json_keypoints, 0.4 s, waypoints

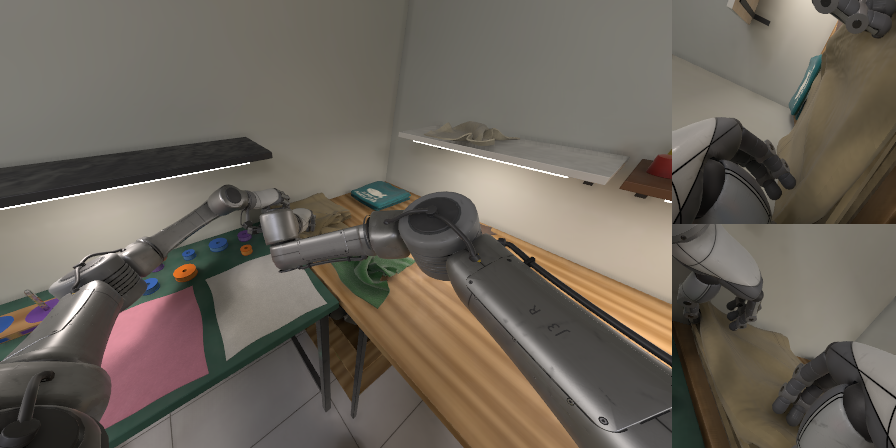R 697 290 59, 36 2 -93, 93 6 36, 39, tips 14 23 134, 25 79 136, 6 77 135, -11 78 132. L 822 440 58, 59 12 -80, -65 66 -38, 41, tips 14 -23 134, 25 -80 136, 7 -79 136, -11 -80 133. Base. Head 15 33. Camera 142 27 498, 81 21 -55, 26 -97 0
{"right": {"points": [654.0, 288.2, 170.8, 669.4, 288.6, 48.2, 724.5, 292.1, 69.4], "thumb": [14.0, 22.7, 134.2], "index": [25.2, 79.3, 135.6], "middle": [6.2, 76.8, 135.2], "ring": [-11.4, 78.2, 131.8]}, "left": {"points": [751.6, 425.7, 154.3, 802.2, 459.8, 46.7, 841.6, 419.9, 69.6], "thumb": [14.0, -22.9, 134.4], "index": [25.5, -80.1, 136.3], "middle": [6.8, -79.3, 135.6], "ring": [-11.2, -79.8, 132.5]}, "base": [0.0, 0.0, 0.000], "head": [0.261, 0.575]}

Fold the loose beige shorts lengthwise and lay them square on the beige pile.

{"right": {"points": [653.1, 287.3, 171.1, 667.2, 287.5, 47.6, 727.2, 291.1, 71.4], "thumb": [14.0, 19.7, 134.2], "index": [24.8, 81.6, 135.5], "middle": [6.2, 81.5, 135.3], "ring": [-11.4, 80.4, 131.7]}, "left": {"points": [750.5, 425.1, 154.8, 800.6, 460.0, 46.5, 842.5, 417.1, 71.7], "thumb": [14.0, -19.9, 134.4], "index": [24.5, -82.1, 135.3], "middle": [6.6, -82.0, 135.2], "ring": [-11.2, -81.1, 132.0]}, "base": [0.3, 0.0, 0.000]}
